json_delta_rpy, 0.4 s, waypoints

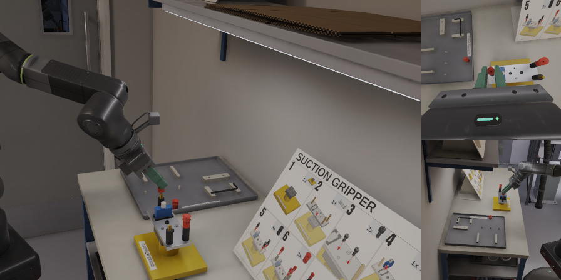R 358 -415 166, 56 -22 -80, -38 -92 -2, 16. Base. Camera -212 -1095 644, 68 63 -38, 69 -72 6

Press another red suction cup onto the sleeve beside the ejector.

{"arm": {"position": {"x": 1.0, "y": 1.3, "z": -1.2}, "rotation": {"roll": -0.1, "pitch": 0.0, "yaw": 0.0}, "grip": 0.13}, "base": {"forward": -0.1, "left": -0.2, "turn_left": 0.0}}
